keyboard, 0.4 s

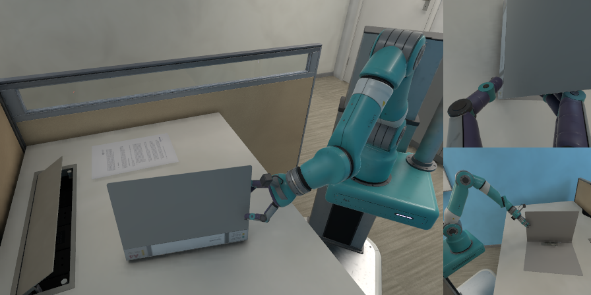R 64 512 492, -76 64 9, -23 -39 89, 33, tips 0 -25 122, 10 23 124, -10 23 123. Camera 657, 1 57 82, 100 -1 0

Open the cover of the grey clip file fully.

> d11 f8 s54 i8 q9 l3 z12
